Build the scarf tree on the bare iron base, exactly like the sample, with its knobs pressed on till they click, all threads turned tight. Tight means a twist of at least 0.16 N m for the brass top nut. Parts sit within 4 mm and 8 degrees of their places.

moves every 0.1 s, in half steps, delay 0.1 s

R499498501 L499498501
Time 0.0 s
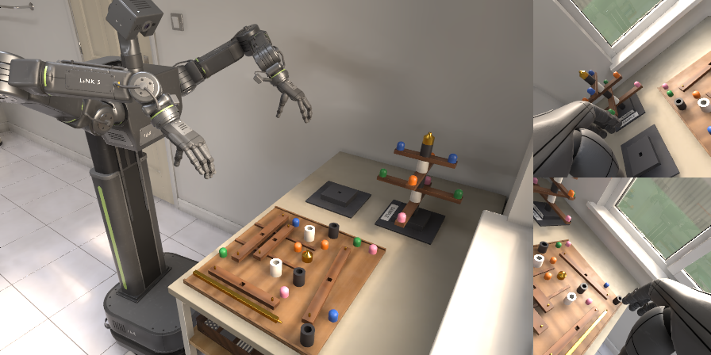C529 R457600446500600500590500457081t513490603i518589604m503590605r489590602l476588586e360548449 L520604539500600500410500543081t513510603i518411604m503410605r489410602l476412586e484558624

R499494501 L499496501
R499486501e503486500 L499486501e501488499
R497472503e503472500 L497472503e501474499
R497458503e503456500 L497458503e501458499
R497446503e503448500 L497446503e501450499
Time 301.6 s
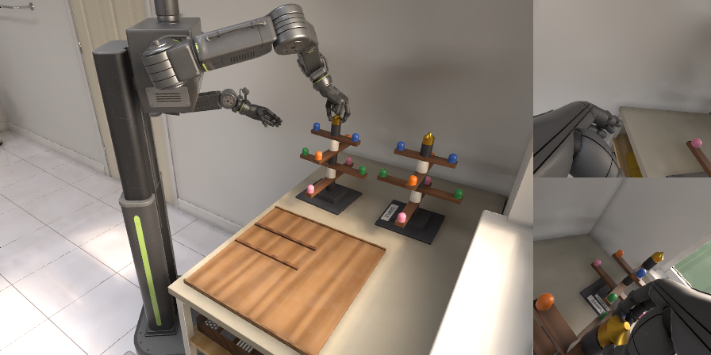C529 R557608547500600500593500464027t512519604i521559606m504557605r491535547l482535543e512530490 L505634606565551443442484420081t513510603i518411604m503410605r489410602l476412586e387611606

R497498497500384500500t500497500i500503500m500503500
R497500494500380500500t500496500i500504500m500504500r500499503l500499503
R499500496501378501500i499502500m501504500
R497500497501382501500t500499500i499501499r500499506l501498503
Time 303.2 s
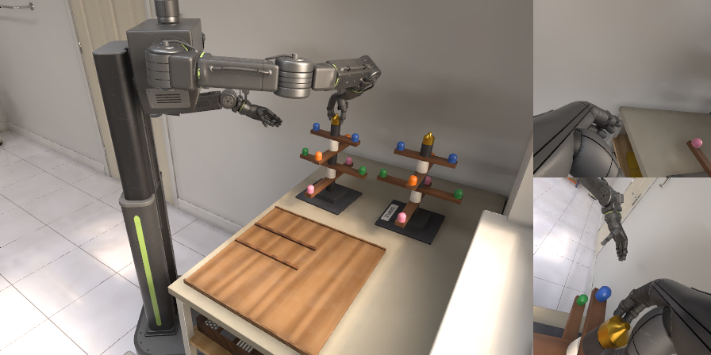C529 R557608548500600500453500588035t512516605i520563606m505563605r492534555l482533550e515556480 L505634606565551443442484420081t513510603i518411604m503410605r489410602l476412586e387612606

hold
hold
hold
hold
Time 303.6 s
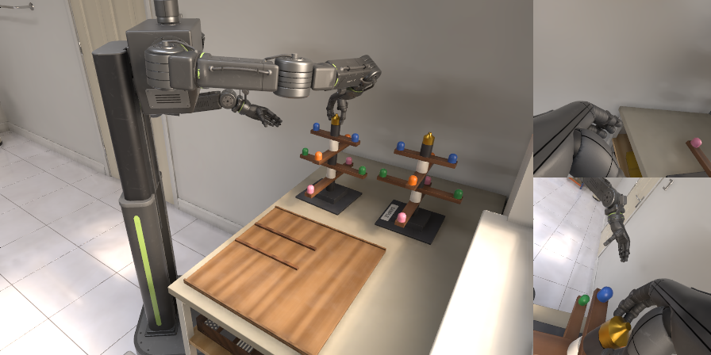C529 R557608547500600500452500588035t512516605i520563606m505563605r492534555l482533550e515556481 L505634606565551443442484420081t513510603i518411604m503410605r489410602l476412586e387612606

R497500500
R499502499
hold
hold
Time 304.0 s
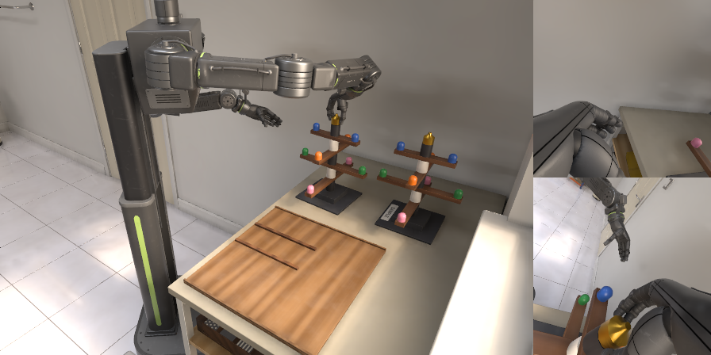C529 R557608547500600500452500588035t512516605i520563606m505563605r492534555l482533550e515556481 L505634606565551443442484420081t513510603i518411604m503410605r489410602l476412586e387612606

hold
R496498498500502500500t500504500i500495500m500496500
R496498498500506500500t500505500i500493500m500495500
R496498498500508500500t500505500m500495500
R497498497500510500500t501500500i500497500m500495500
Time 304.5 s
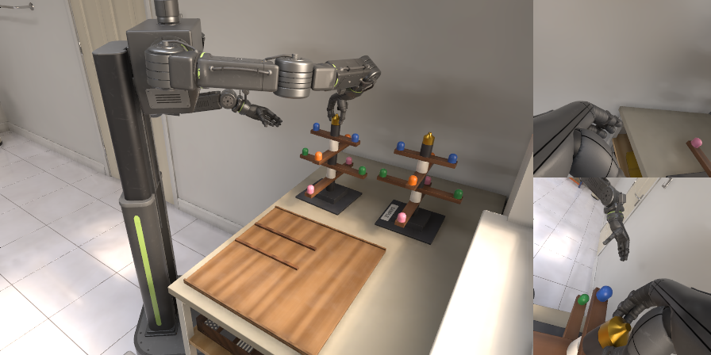C529 R557608547500600500454500589028t512518605i520559606m505559605r492534555l482533550e515556481 L505634606565551443442484420081t513510603i518411604m503410605r489410602l476412586e387612606

R497498497500510500500t501508499i499495499m500497499
R497498497500516500500t502516496i499491497m500494497r500500498l501500498
R499498499500552500500t502520495i499490497m500494497e497482453
R499498499500592500500t502514496i499492497m500496498r500500497 Le503494500
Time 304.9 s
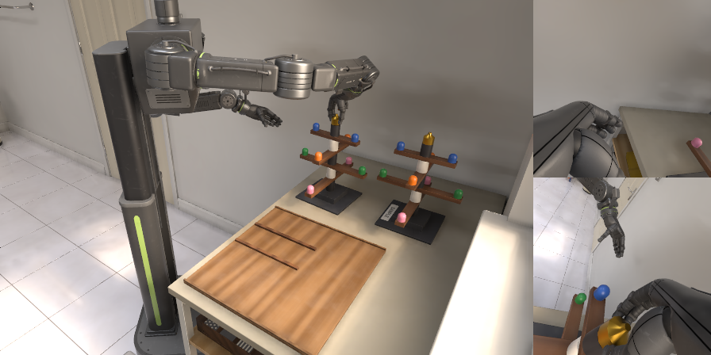C529 R557608547500600499461501592024t512520604i520557606m505557605r492534554l482533549e514556478 L505634606565551443442484420081t513510603i518411604m503410605r489410602l476412586e387612606

R497498497500622497500t502516495i498489497m500494498l501500498e488434418 Le504498499
R494496497501632499500t503519495i498487497m500492498r500500498e487396449
R493496498504624499500t504520494i498486497r500500498l500500498
R494496500504610499500i498486496r500500498l500500498e488384522
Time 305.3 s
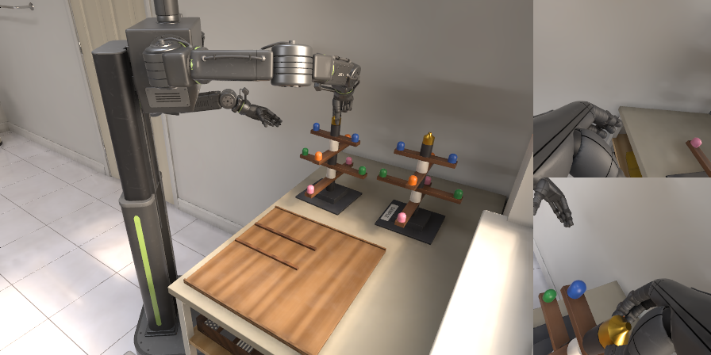C529 R557609547500600498528502596023t511521604i521557606m506556605r492534552l483533547e513547467 L504634606565551443442485420081t513510603i518411604m503410605r489410602l476412586e387611606

R494498500503602500500t505521494m499492497r500500498e492428527
R496498498500612500500r500500498l500501498e499474528
R499496499501626499500
R501496499502638496500
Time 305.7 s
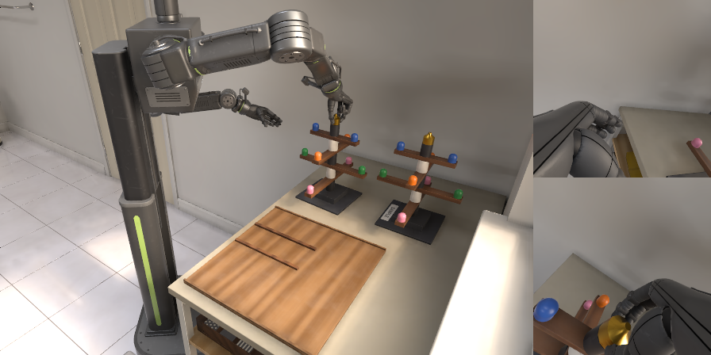C529 R556609547498600499580502560022t511521604i521557606m505555604r492533550l482533545e511532470 L505634606565551443442484420081t513510603i518411604m503410605r489410602l476412586e387611606

R501496501500642494500t506521494r500501499l500501499
R499496501499642496500e507510606
R497496503497634497500e497496619
R496496501499596499500e492486596
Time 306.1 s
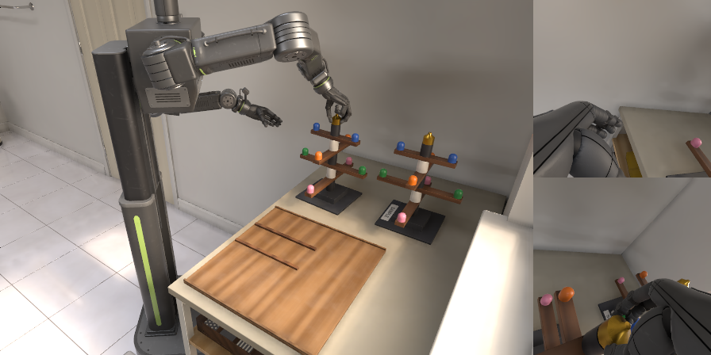C529 R557609547499600501599501483022t511521604i521557606m505555604r492534548l482534543e513534482 L505634606565551443442484420081t513510603i518411604m503410605r489410602l476412586e387612606

R494496500499552499500t506521493i497486496m500494498r500501499l500501499
hold
Rt505518494i497487496m500495498
R499496496t504514496i497488496m500496499r499501499
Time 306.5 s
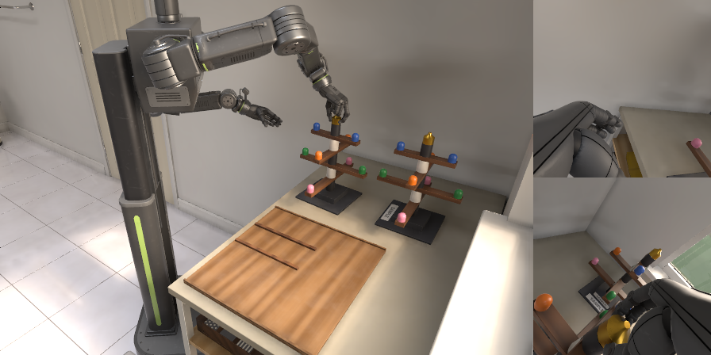C529 R557609547500600500588500452022t513522604i521557606m505555605r492535547l482535543e512532494 L505634606565551443442484420081t513510603i518411604m503410605r489410602l476412586e387611606

hold
Rt503512497i498490497m500497499
R497496500500494500500t501505499i500496499m500499499r501500500
R497496497500482500500t501500500i501500500m500501500
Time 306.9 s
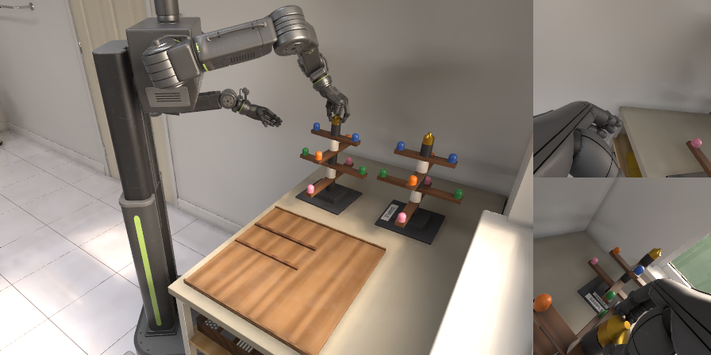C529 R557609547500600500588500453023t512521604i520557606m505555605r491536547l482535543e512532494 L505634606565551443442484420081t513510603i518411604m503410605r489410602l476412586e387611606

R499496496500450500500t500499500i500501500
R499498496500418500500t500499500i500502500m500502500e506506422
R497498497500394500500t499498500i500502500m500503500e509530396
R497498497501382501500t500496500i500506500m500506500r500499501l500500501
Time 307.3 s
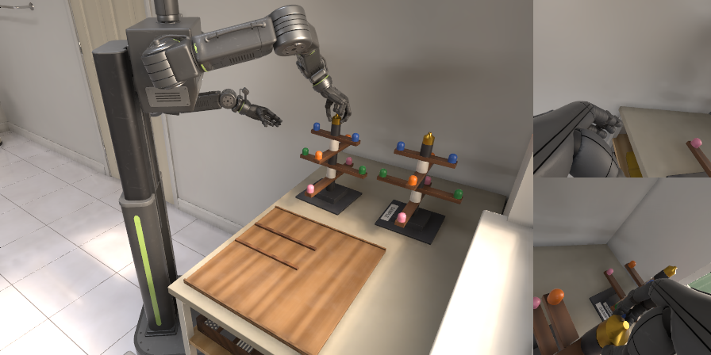C529 R557608547500600499598500482028t513519605i521560606m504557605r492536547l482535542e512531488 L504634606565551443442484420081t513510603i518411604m503410605r489410602l476412586e387611606

R499498496501380501500t500496500i499504500m500506500r499499504l500499503
R497498497501378501500i499502499m501503500r499499503l501497503e492512422
R497498497501384499500t500499500r499499506l500499503
R499498499503388500500t500501500
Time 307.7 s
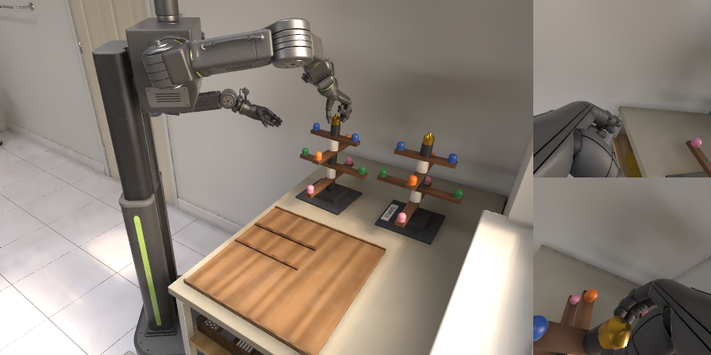C529 R557608547499600498586502550036t513515605i520564605m505563605r492534550l482533545e512536471 L505634606565551443442484420081t513510603i518411604m503410605r489410602l476412586e387611606

R500498500503392500500l500500502
R500498500503392500500r500500502
R500498500504390499500
R500498497504384502500i500499500r500500501l500500501
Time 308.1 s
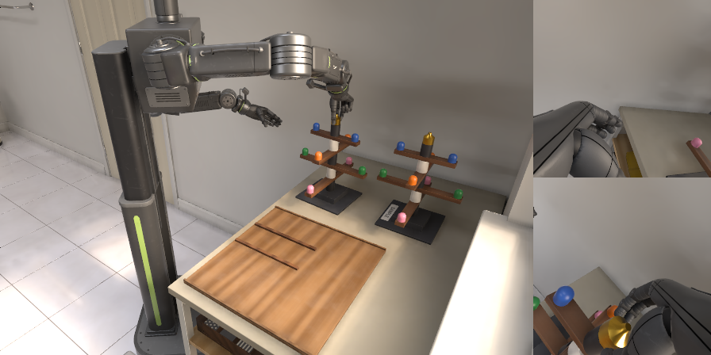C529 R557608547500600498532502595035t513516605i520563605m505563605r491534555l482533548e512546465 L505634606565551443442484420081t513510603i518411604m503410605r489410602l476412586e387611606

R499498499504380502500l500500501e511572558
R496498501504376502500l500500501e511544594 Le501500501
R494498503503394500500l501500501
R494496503503432500500l501500501
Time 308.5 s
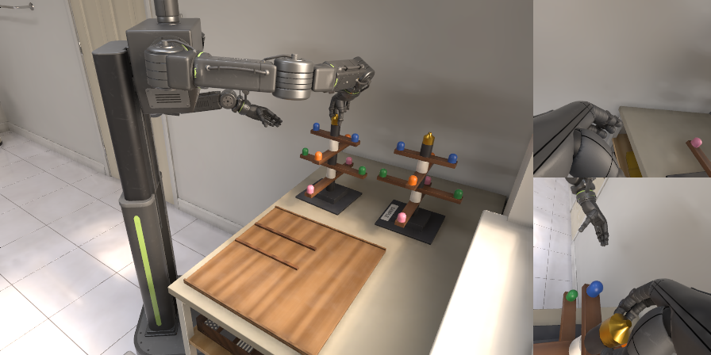C529 R557608547499600499471501596034t513516605i520563605m505563605r491534555l482533548e514555472 L505634606565551443442484420081t513510603i518411604m503410605r489410602l476412586e387612606

hold
Rl500500501
hold
hold
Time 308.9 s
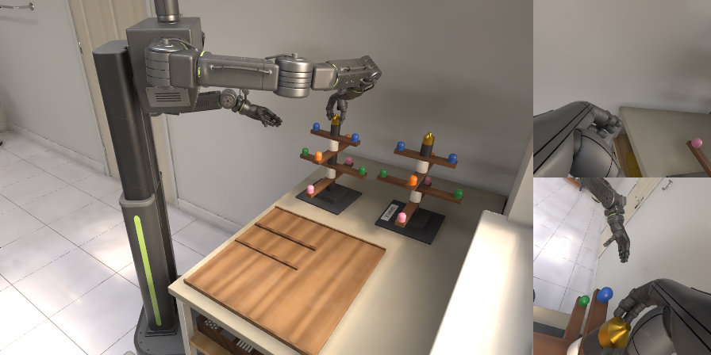C529 R557608547499600500452499588034t513516605i520563605m505563605r491534555l482533549e514556481 L505634606565551443442484420081t513510603i518411604m503410605r489410602l476412586e387611606

hold
hold
R497498500499502499500t500505500i500496500m500496500
R499498499499506499500
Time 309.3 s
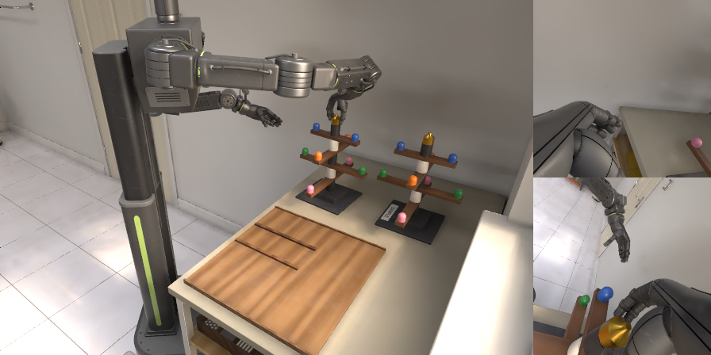C529 R557608547499600500452500588034t513516605i520562605m505562605r491534555l482533550e514556481 L505634606565551443442484420081t513510603i518411604m503410605r489410602l476412586e387611606

R499498499501508499500t500505500i500496500m500496500
R499500499501508499500t499500500m500495500
R499500499501508499500t500504499i499499500m500498500
R497500497500516500500t501513497i499495499m500496498r500500498l500500499
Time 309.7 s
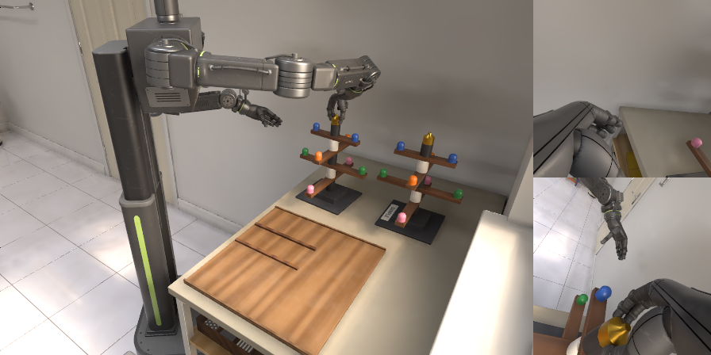C529 R557608547500600500456500590028t512518605i520559605m505558605r491534555l482533550e514556480 L505634606565551443442484420081t513510603i518411604m503410605r489410602l476412586e387611606

R497500497499552499500t502517496i499494499m500495498l501500498e497484448
R499498499499594499500t501512497i499495499m500495498r500500497
R497498497499624499500t502512497i499493498l501500498e487432416
R496496498501632499500t502514496i499491498m499493498r500500498l501500498
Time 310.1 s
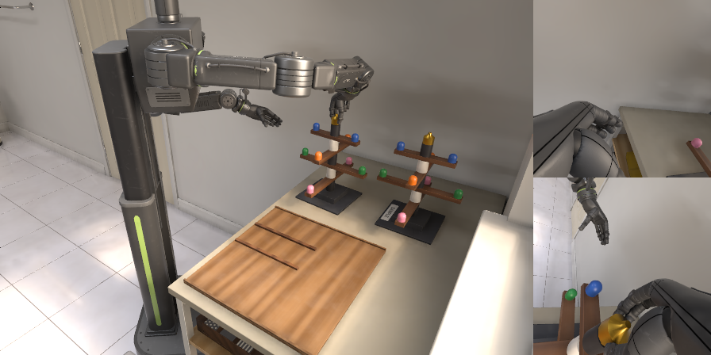C529 R558609547501600498489502599024t512522604i520559605m506558605r491534553l482533548e514554473 L505634606565551443442484420081t513510603i518411604m503410605r489410602l476412586e387611606

R494496500504622499500t503516495i499490497r500500498e487372495
R494496500507608499500t503517494i498490497m499493497r500500498l500500498e487374526
R493498498504600499500t503519494i498488497m500492497r500500498l500500498e489412532
R494498500503608500500r500500498e498472524
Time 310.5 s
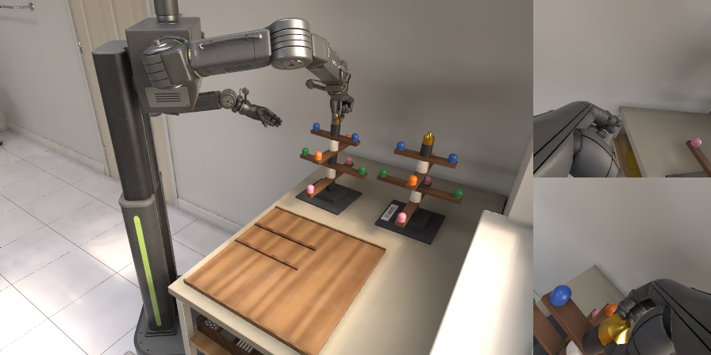C529 R557609547500600499562501579022t512523604i520559605m505556604r492533550l482533545e511532470 L505634606565551443442484420081t513510603i518411604m503410605r489410602l476412586e387611606

R497496500501624499500
R501496501503636497500t504518494r500501498l500501498
R503496500502642496500e513528575
R501496501500644497500e508520599
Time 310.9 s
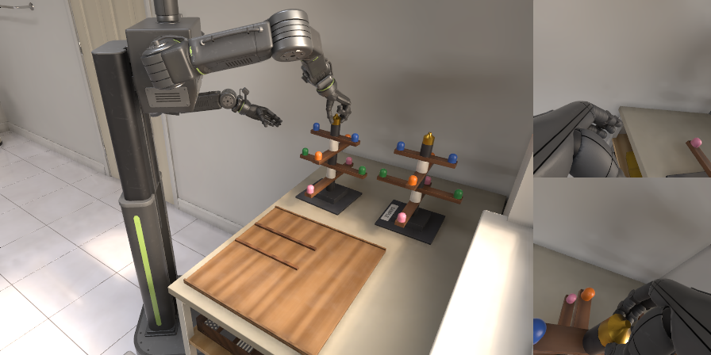C529 R557609547499600500596501527022t512523604i520559605m505556604r492534549l482534544e512532474 L505634606565551443442485420081t513510603i518411604m503410605r489410602l476412586e387611606

R497496500499640499500e497498619
R494496500499602499500
R494494500499556499500r500501499l500501500e491486561
R496496498499522499500
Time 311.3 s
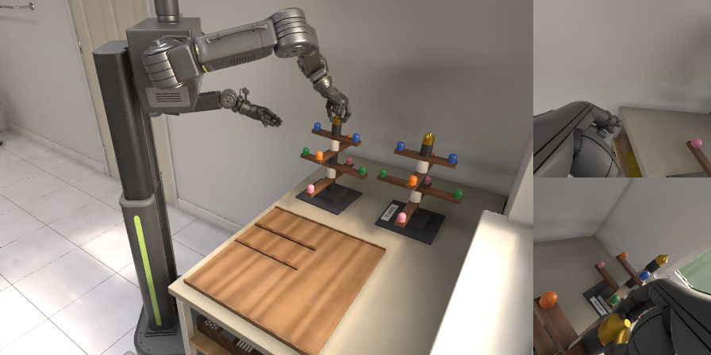C529 R557609548500600500589500455022t512523604i520559605m505556604r492534548l482534543e512533493 L505634606565551443442484420081t513510603i518411604m503410605r489410602l476412586e387611606

Rt504516496i498489497m500493498
Rt503512497i498490498m500495499r500501499
hold
hold
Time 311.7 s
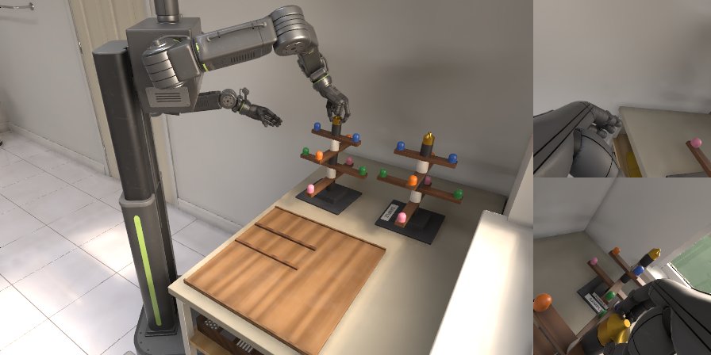C529 R557609547500600500588499452023t513522604i520559605m505556605r492536547l482535543e512532494 L505634606565551443442484420081t513510603i518411604m503410605r489410602l476412586e387611606

R496496498
hold
R497494497
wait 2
R497494497500492500500t502507499i499495499m500498499
R496494498500480500500t500501500i500499500m500499500
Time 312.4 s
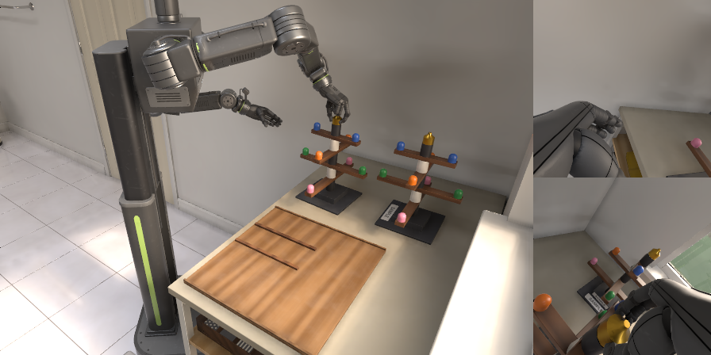C529 R557608547500600500588500452023t513522604i520559606m505556605r492536547l482535543e512532494 L505634606565551443442484420081t513510603i518411604m503410605r489410602l476412586e387611606

R497496497501446501500t500499500i500501500m500501500
R497496497501412501500t500499500i500502500m500502500e508510418
R496498496501388501500t500499500i500502500m500503500e509530390
R496498496500380500500t500498500i500502500m500503500
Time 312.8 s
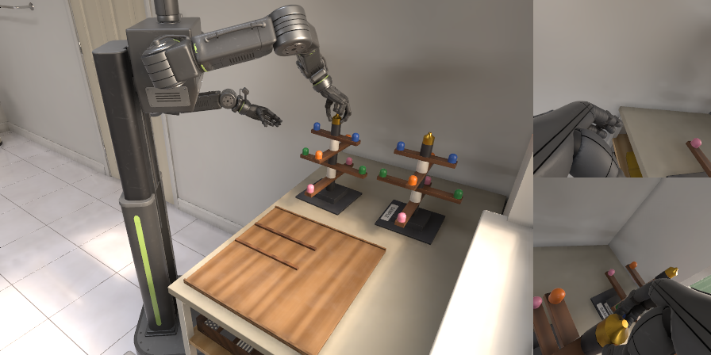C529 R557608548499600499599501485027t513519605i520561606m505558605r492536547l482535543e512531488 L504634606565551443442484420081t513510603i518411604m503410605r489410602l476412586e387611606

R499500496501378499500t500497500i500503500m500504500
R497500497501376499500
R497498500503380500500i500501500r500499501l500500502
R499496499503386500500i500499500m500501500r500498505l501498504
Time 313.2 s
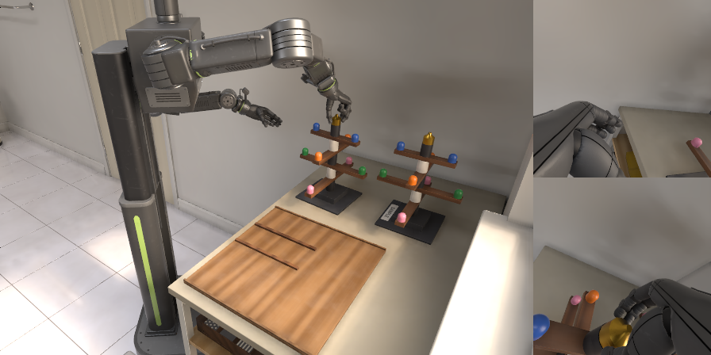C529 R556608547499600498579502561034t513517605i520564606m505562605r492536547l482535543e512536468 L505634606565551443442484420081t513510603i518411604m503410605r489410602l476412586e387611606

R500496500503392500500t500499500r500499504l500499503
R501498499503392500500r500501505l500498504
R500498500503390500500r500500504l500499503
R499500499503384500500r500499504l501499503
